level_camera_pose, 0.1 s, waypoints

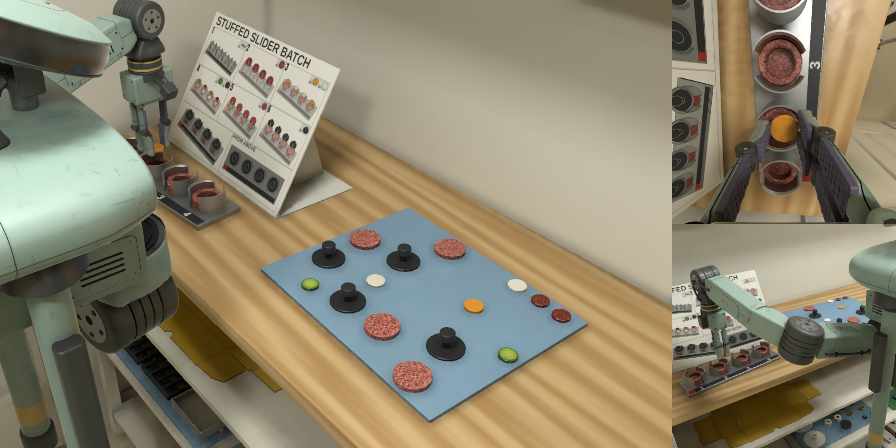R -342 664 1316, 1 100 -1, -70 0 -71, 31. Base. Camera 757, 1 54 84, 100 -2 0
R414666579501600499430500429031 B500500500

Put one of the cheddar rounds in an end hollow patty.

R401668594500600500430500429029
